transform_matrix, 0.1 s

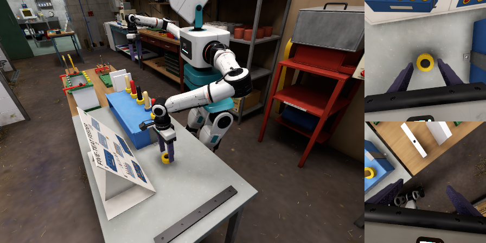R 400 -440 275, 0 0 -100, -50 -87 0, 128. L 395 429 32, 0 0 -100, 28 -96 0, 72. Base. Camera 483 1038 643, -22 -79 -57, -95 30 -4
right matrix: 0.867 -0.498 0.004 0.400 -0.498 -0.867 -0.001 -0.440 0.004 -0.001 -1.000 0.275; gripper: 0.128
left matrix: 0.959 0.284 -0.001 0.395 0.284 -0.959 -0.002 0.429 -0.002 0.002 -1.000 0.032; gripper: 0.072
base: 0.000 0.000 0.000

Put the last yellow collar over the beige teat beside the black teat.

right matrix: 0.867 -0.497 0.003 0.400 -0.497 -0.867 -0.002 -0.440 0.004 0.000 -1.000 0.275
left matrix: 0.959 0.283 0.000 0.396 0.283 -0.959 -0.002 0.428 -0.001 0.002 -1.000 0.016
